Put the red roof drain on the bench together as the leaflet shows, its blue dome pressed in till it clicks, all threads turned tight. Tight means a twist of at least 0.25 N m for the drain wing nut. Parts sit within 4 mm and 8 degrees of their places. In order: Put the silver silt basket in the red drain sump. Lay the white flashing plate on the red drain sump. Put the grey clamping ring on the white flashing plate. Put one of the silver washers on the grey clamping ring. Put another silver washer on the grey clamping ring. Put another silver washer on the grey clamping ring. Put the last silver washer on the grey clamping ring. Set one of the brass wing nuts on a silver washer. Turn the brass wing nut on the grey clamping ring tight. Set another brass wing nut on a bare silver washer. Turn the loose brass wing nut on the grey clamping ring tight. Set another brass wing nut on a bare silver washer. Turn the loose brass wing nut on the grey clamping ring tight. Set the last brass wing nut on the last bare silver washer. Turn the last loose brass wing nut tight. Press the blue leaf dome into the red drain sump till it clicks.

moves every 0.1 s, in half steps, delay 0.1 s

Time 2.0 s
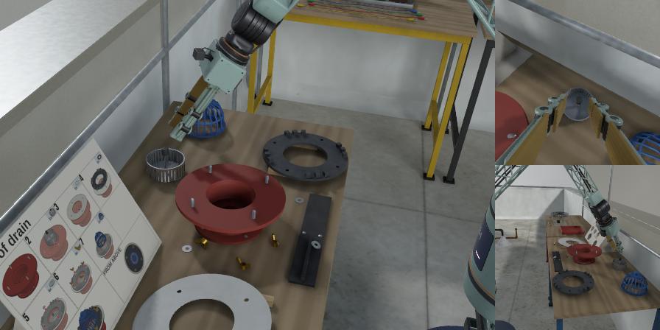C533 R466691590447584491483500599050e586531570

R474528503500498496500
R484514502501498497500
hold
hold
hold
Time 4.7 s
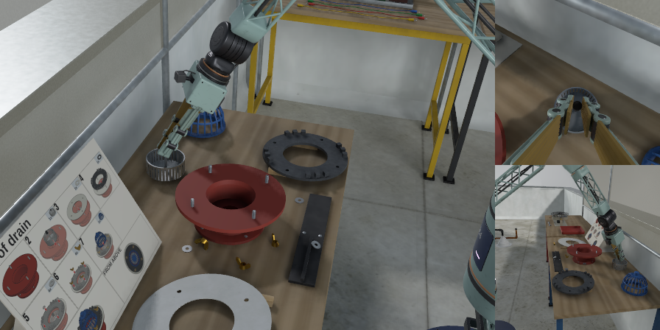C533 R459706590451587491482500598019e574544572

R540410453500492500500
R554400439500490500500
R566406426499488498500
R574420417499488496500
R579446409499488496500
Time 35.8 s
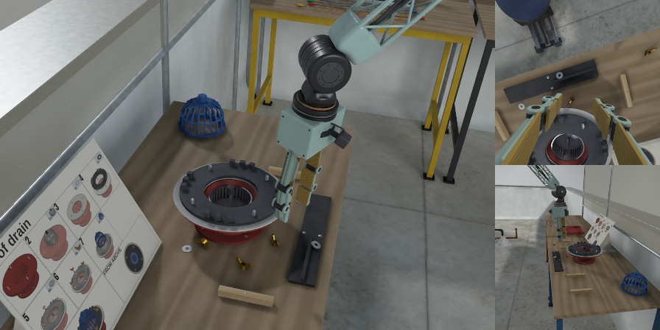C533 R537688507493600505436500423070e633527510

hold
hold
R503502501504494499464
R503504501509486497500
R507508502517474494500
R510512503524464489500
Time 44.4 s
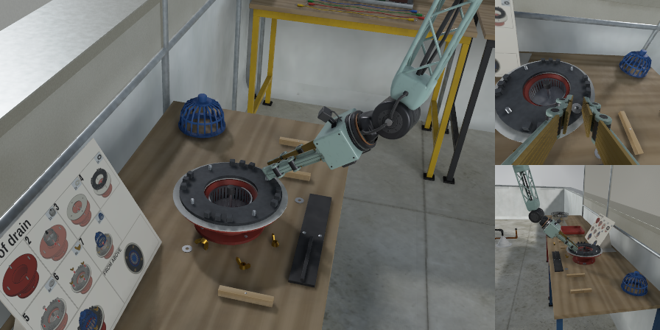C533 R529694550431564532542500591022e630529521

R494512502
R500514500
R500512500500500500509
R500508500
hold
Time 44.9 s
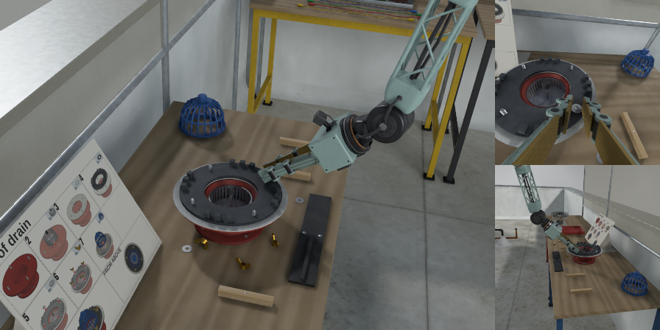C533 R528697551431564532542500591023e628532522

hold
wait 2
R503492501
R508482504
R528478513500504500500
R549486522500506500503
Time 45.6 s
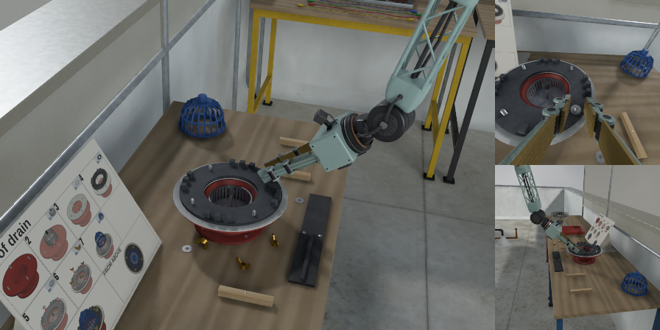C533 R528696551431564532542500591032e629531522

R570516534500510500500
R581548540500512500500
R575582536500512500500
R559592527500512500500
R539580518502510499500
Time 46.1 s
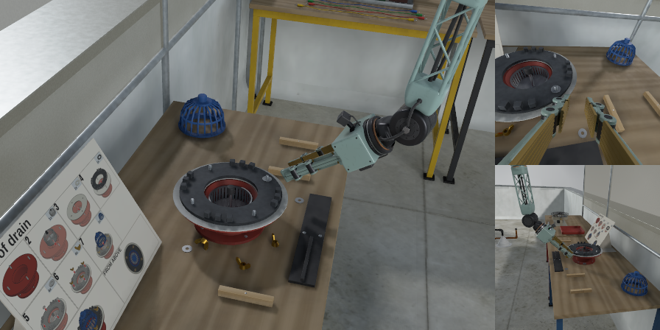C533 R545702559433564537549501587035e627533526

R521554511502508499500
R513524506
R504508500
R500502500
hold
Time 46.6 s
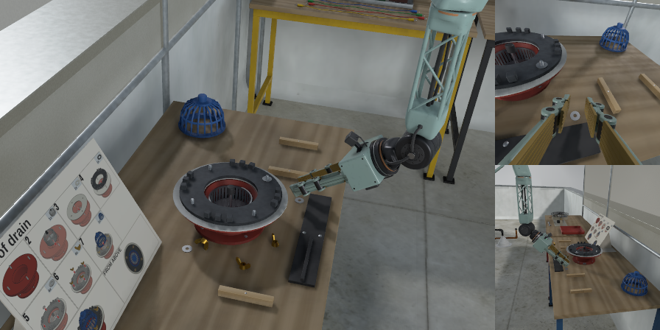C533 R551714562434564540553501585035e618543527

hold
hold
R502510499
R502522499
R499532498
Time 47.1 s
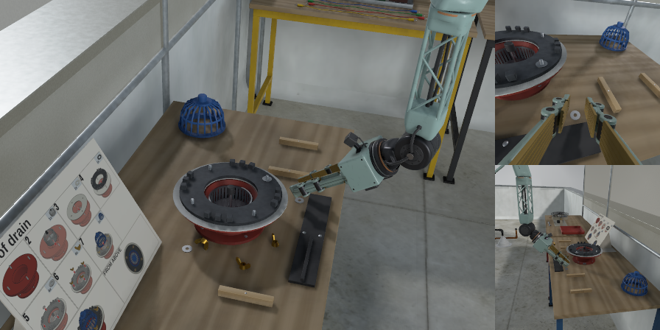C533 R551716561435564541553500585035e617543526

R499532498
R502526499
R500514500
R500506500
R500506500499500498500
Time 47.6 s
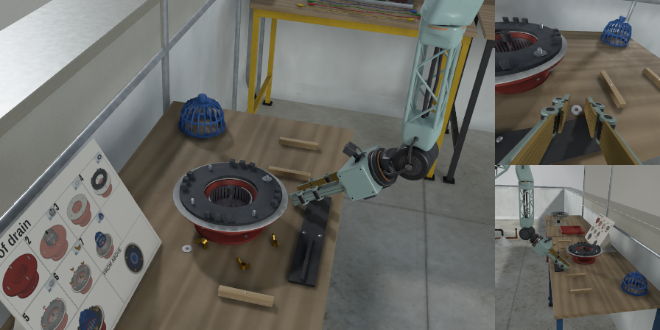C533 R551721561435564541553500585035e613549526

R500506500499500498486
hold
hold
hold
hold
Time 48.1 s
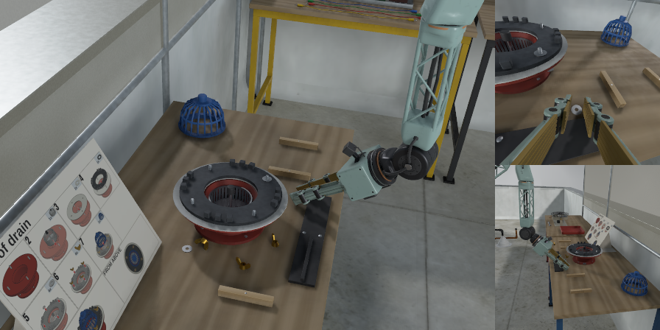C533 R551721561435564541553500585023e613549526

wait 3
R498502501
R498500501
R497486497
R495468493500498500500
R490440480500494500500
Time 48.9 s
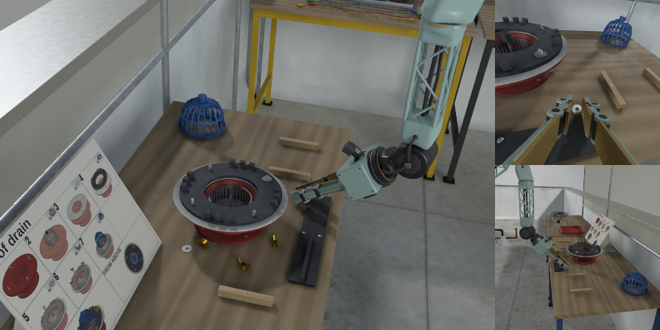C533 R551720561435564541553500585021e613548526

R483420466500490500500
R473406450500486500500
R479436461
R490476485
hold
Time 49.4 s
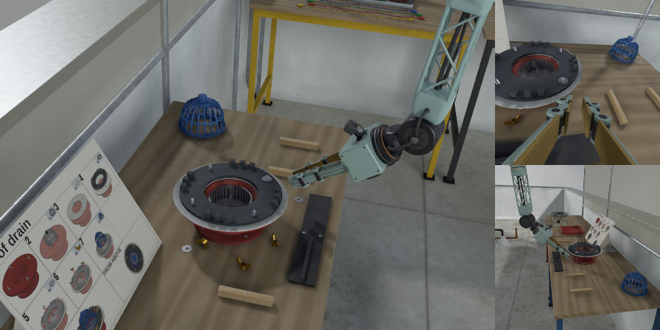C533 R547702552433565536547499588021e627532522

hold
R500498500
hold
R501498502500502500513
R501496504500506500500
R503496508500514500500
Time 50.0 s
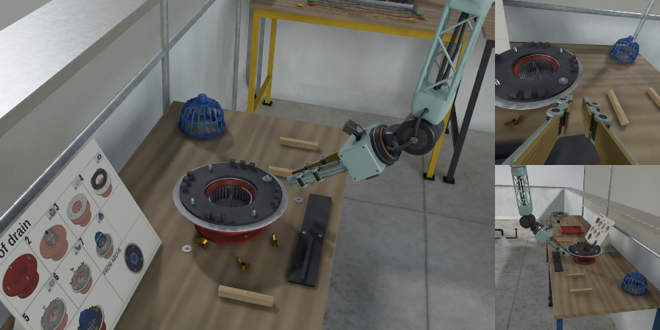C533 R546702553432564536547500588021e627532522

R506506515500526500500
R509526524500536500500
R514550533500542500500
R514562533502540499500
R513554525502532499500
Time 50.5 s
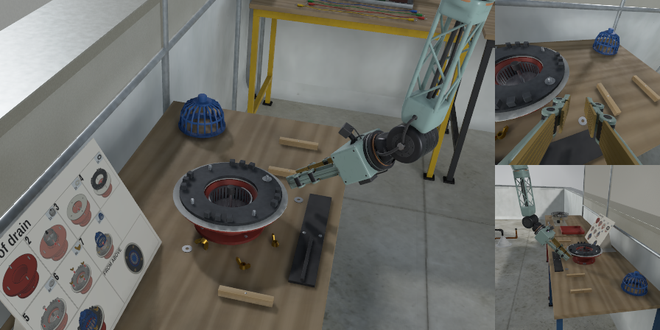C533 R548707558442565549566501575034e623537516

R508534516502520499500
R505516509502510499500
hold
hold
R502498499
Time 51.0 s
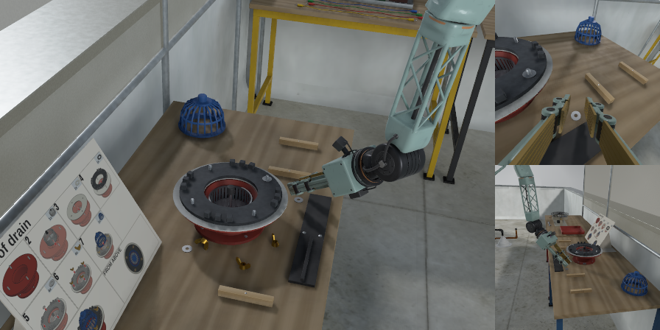C533 R550715561451564559577500564034e616545513

hold
R500500500
R500508500
R501518502
R503528501
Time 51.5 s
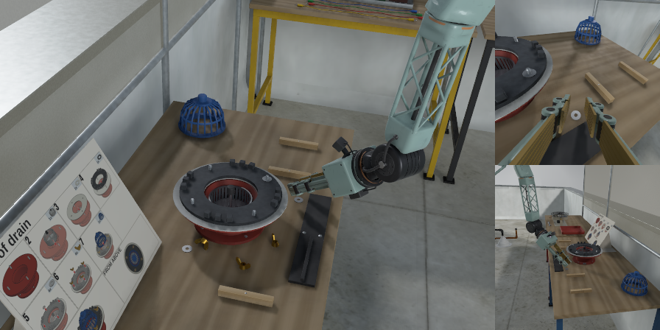C533 R550715561451564559577500564034e616545513

R501534502
R500530500
R500518500
R502508499
hold
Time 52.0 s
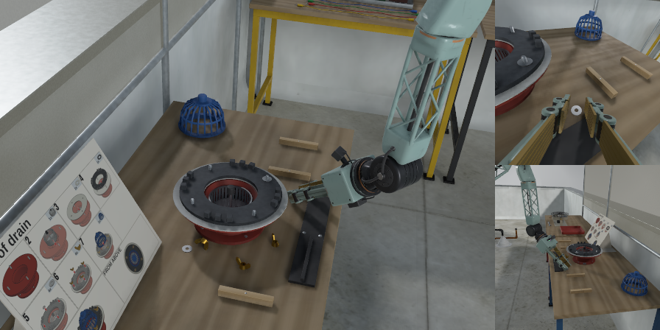C533 R550721562451564559577500564034e611551513

R500506500497500499490
R500506500497500499490
R500506500500500500490
R499506498500500500490
hold
hold
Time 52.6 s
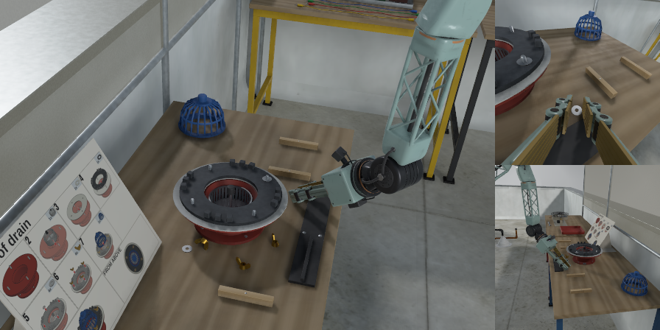C533 R550721562451564559577500564022e611551512

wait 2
R500504500
R500500500
R497484499
R493462498498496501500
R484430497498492501500
R471406498499486498500
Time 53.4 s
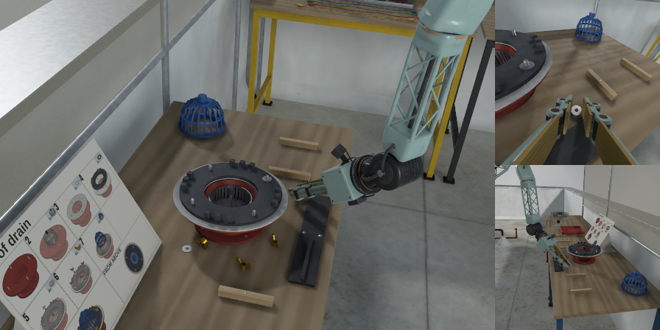C533 R549718561450564559576500565022e614548513

R451392495499480498500
R430396494500478500500
R404416493498476501500
R383442490498476501500
R370468488499476503500
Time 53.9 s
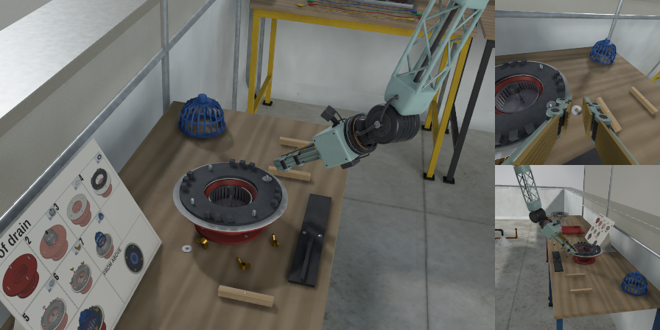C533 R535694560442565550565500576022e629530518

R363484487501474504500
R372500490500476504500
R390508492499478503500
R424512492500482504500
R456512495500486504500
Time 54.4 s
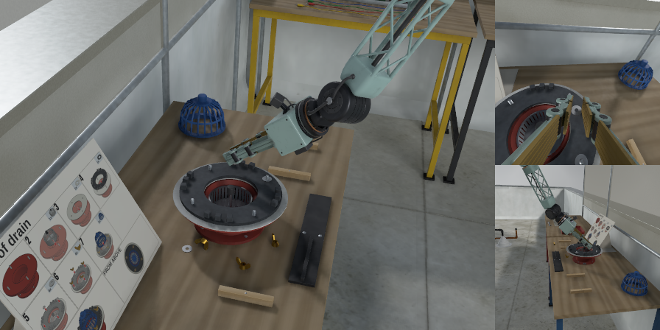C533 R503690557435566538550499587022e623536522

R482508498
R494504500
hold
hold
R489504504
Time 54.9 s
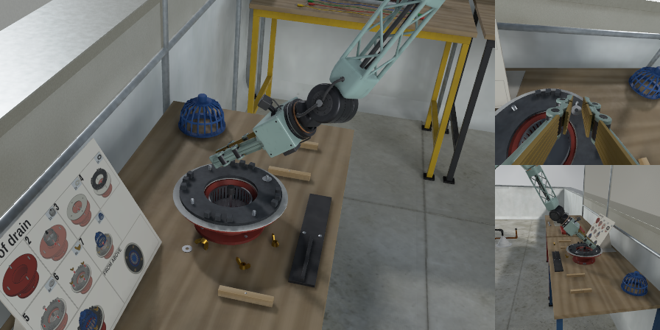C533 R497692556432565534545500590022e621539524

R480506510
R469510516
R469508516
R476508511
R491510503
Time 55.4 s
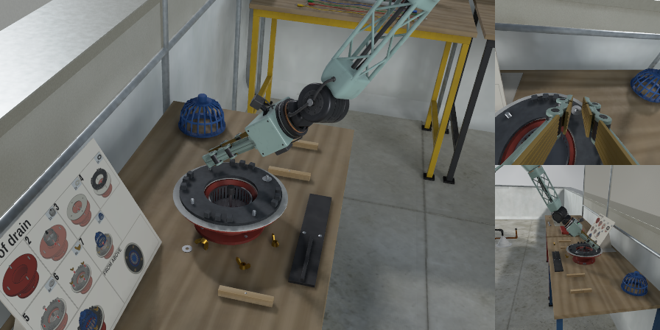C533 R492693559432565534545500589022e618542526

R498512501
R500516500
R500516500
R500510500500500500510
hold
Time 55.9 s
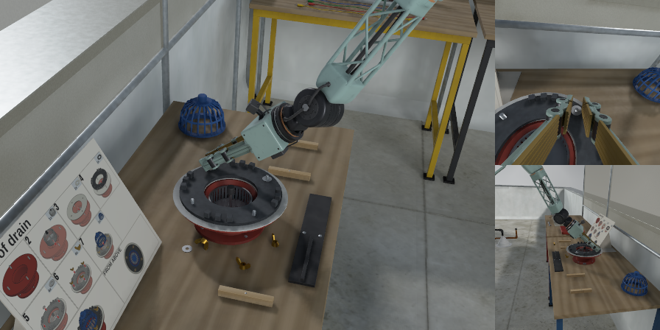C533 R491697560432565534545500590022e616545527

R500502500
hold
hold
hold
R499490498
R500480494501502502500
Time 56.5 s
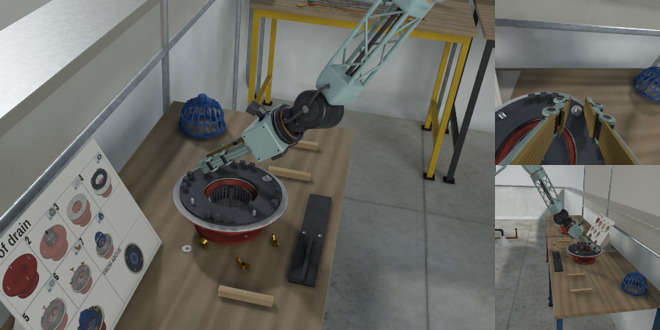C533 R491697560432565534544500590032e616545527

R500470477503506503500
R499468451503512503503
R499472415506518504503
R500482389507522506503
R501496370509524507500
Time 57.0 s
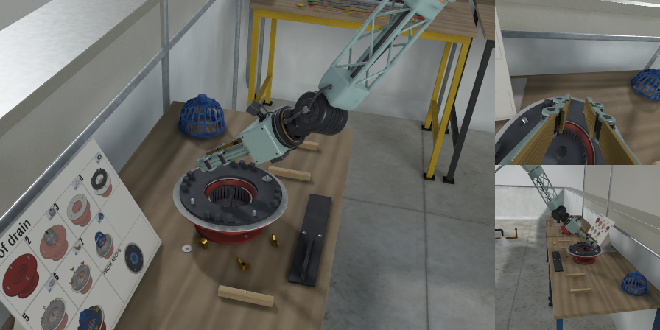C533 R491690548433562541552500585035e618543517

R501500363509526507500
R499500360509526507500
R502504361509526507500
R501510365509526507500
R500522372507524508500
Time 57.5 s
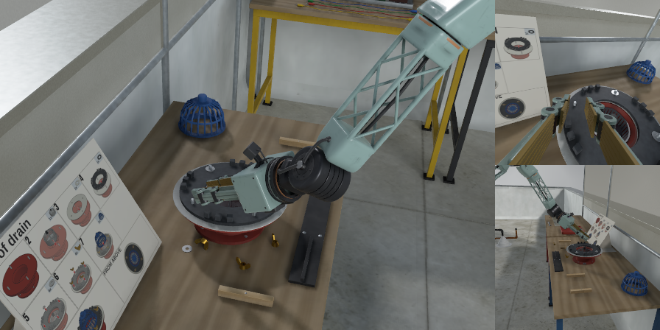C533 R491690513440555558569499572035e615551487

R500548396507524508500
R499576422507524508500
R498600454507522508500
R498604477507518508500
R499584496507512508500
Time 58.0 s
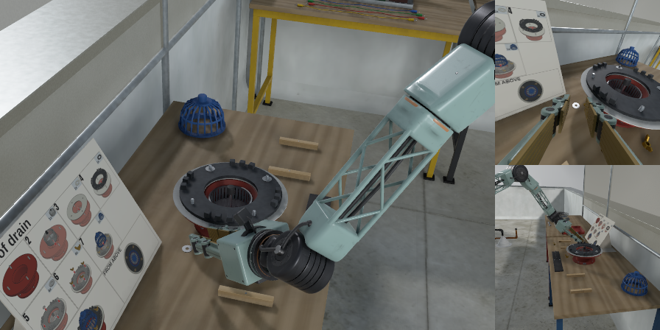C533 R491706492452549573583499555035e607576462

R498556501504506505500
R501524502501502504500
R500508500
hold
hold
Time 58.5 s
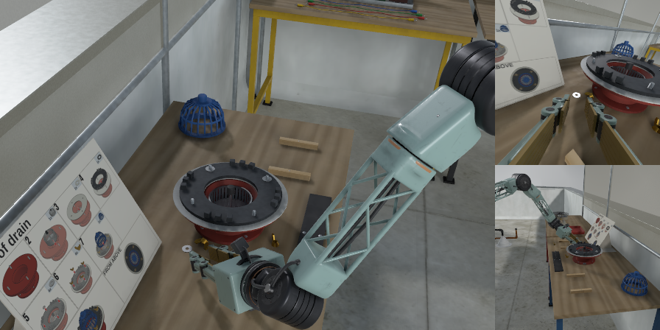C533 R491717492454545577586500551035e602591458

R495500508
R486502520499500498500
R475508535
R469512548
R464516554
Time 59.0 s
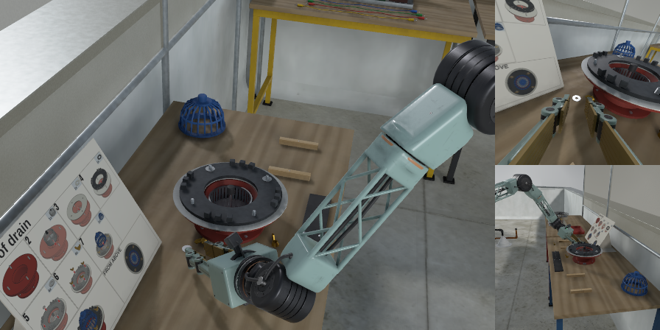C533 R487718497455545577586500551035e600592460

R466516553
R474516544
R483516530
R492512514
R496510506
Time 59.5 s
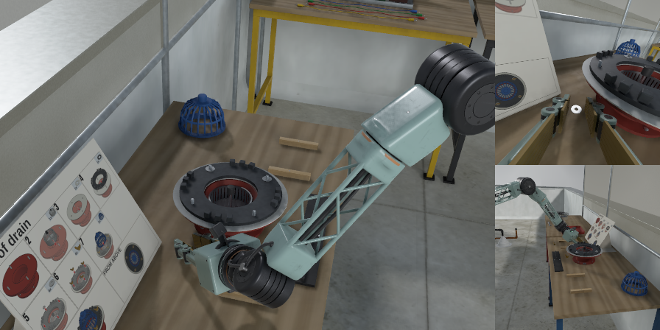C533 R481722507455546577586500551035e596597468

R499506503
hold
R499506503499498498490
R499506503499498498490
R499506503498500501490
R501506502500500500495
